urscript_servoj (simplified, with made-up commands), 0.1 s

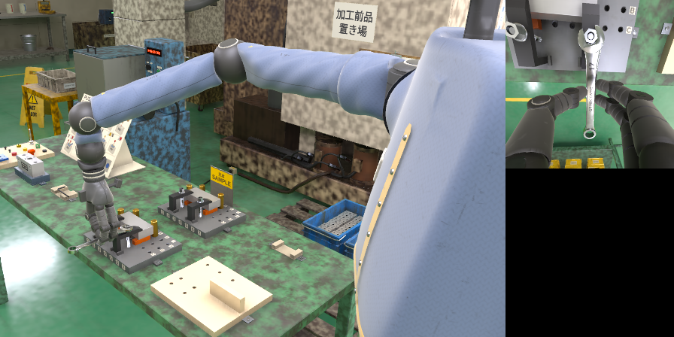R joints 90 41 -112 72 -71 10 -24, 874 -427 84, -6 3 -100, -82 57 7, 12, tips 0 -16 176, 15 19 178, -15 19 179. Torso joints 842. Base. Camera 256 731 825, 14 -91 -38, -99 -17 4
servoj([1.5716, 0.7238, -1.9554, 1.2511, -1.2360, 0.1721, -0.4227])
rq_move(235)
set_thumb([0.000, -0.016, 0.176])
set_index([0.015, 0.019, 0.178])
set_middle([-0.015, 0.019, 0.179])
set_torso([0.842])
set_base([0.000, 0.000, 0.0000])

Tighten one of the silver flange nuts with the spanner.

servoj([1.5733, 0.7215, -1.9564, 1.2488, -1.2366, 0.1659, -0.4180])
rq_move(254)
set_thumb([0.000, -0.004, 0.170])
set_index([0.015, 0.006, 0.173])
set_middle([-0.015, 0.003, 0.173])
set_base([0.000, 0.000, 0.0002])
